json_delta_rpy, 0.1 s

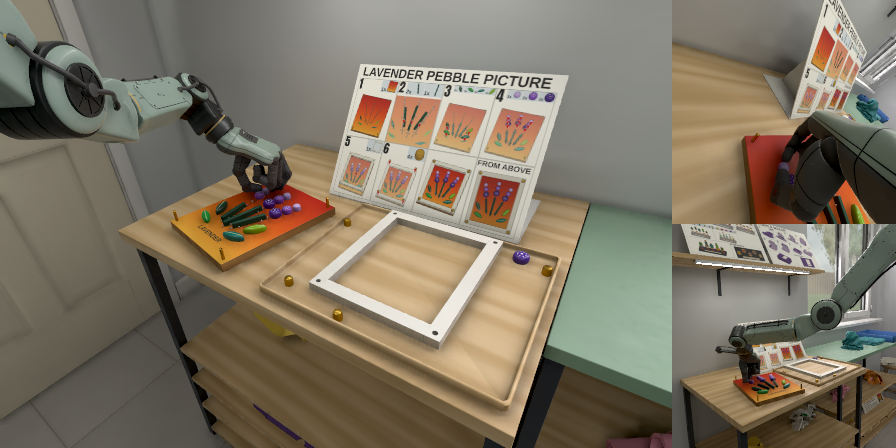R 706 90 23, 0 -1 -100, 42 -91 1, 5, tips 22 38 129, 25 70 131, 8 54 76, -13 52 67. Base. Camera 50 -395 416, 77 37 -52, 40 -91 -6

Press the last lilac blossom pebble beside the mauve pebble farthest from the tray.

{"arm": {"position": {"x": 0.2, "y": 0.2, "z": 1.3}, "grip": 0.10, "thumb": {"thumb_x": 0.1, "thumb_y": -4.8, "thumb_z": -0.1}, "index": {"index_x": 0.0, "index_y": 3.8, "index_z": 0.2}, "ring": {"ring_x": 0.0, "ring_y": 0.0, "ring_z": 1.1}}}
